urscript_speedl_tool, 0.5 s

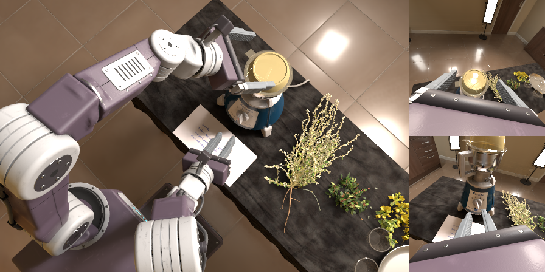R 59 894 156, 44 61 66, 90 -28 -33, 28. L 118 680 294, 73 64 24, 32 0 -95, 110. Camera 1081, 0 98 18, 100 0 0

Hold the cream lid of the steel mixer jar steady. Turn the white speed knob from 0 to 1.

speedl(in_tool([-0.001, 0.000, 0.001, 0.00, 0.00, 0.00]), a=5) # right
rq_move(191) # right
speedl(in_tool([0.006, -0.001, -0.014, 0.00, 0.00, 0.00]), a=5) # left
rq_move(0) # left
